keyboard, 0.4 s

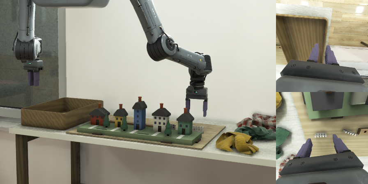R 282 406 2086, 1 100 6, -96 -1 29, 70. L -545 306 2333, 0 100 0, -87 0 50, 25. Base. Camera 517, 0 15 99, 100 -1 0

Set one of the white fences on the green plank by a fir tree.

R> d13 f39 w11 k3 e6 j1
